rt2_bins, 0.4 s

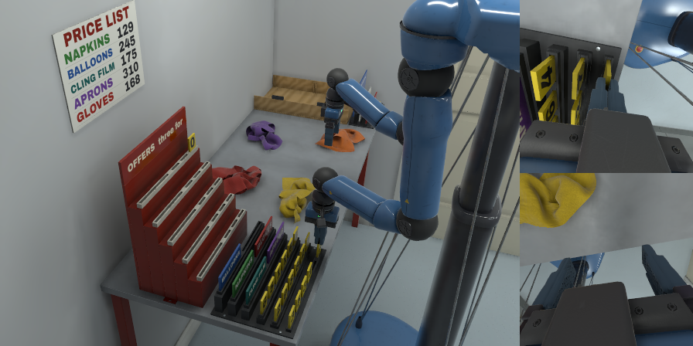R 371 -342 212, 0 0 -100, 0 -100 0, 94. L 298 77 70, 0 0 -100, -100 -1 0, 5. Base. Camera 66 1286 1097, 28 -79 -54, -94 -34 1

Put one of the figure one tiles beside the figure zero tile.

0 128 128 128 128 128 128 0 146 131 182 128 128 128 255 128 128 128
